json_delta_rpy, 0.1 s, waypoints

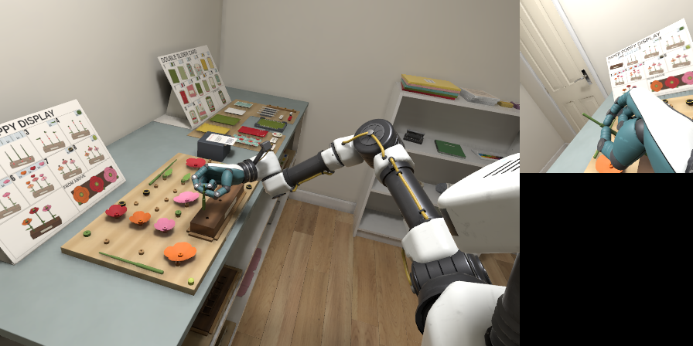R 587 -333 168, 8 94 -33, 96 1 26, 0, tips 18 38 106, 19 53 108, 6 45 63, -10 43 56, -21 39 53. Base. Camera 314 279 618, 19 -85 -49, -96 -27 11

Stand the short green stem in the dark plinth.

{"arm": {"position": {"x": 8.1, "y": -31.1, "z": 12.4}, "rotation": {"roll": 19.2, "pitch": 7.5, "yaw": -6.9}, "thumb": {"thumb_x": 1.1, "thumb_y": 8.6, "thumb_z": -4.5}, "index": {"index_x": 1.9, "index_y": -9.8, "index_z": -6.5}, "middle": {"middle_x": 0.0, "middle_y": -0.8, "middle_z": 0.7}, "ring": {"ring_x": -0.2, "ring_y": 0.2, "ring_z": -0.5}, "little": {"little_x": 0.6, "little_y": 0.0, "little_z": 0.4}}, "base": {"forward": 0.0, "left": 0.7, "turn_left": -0.1}}
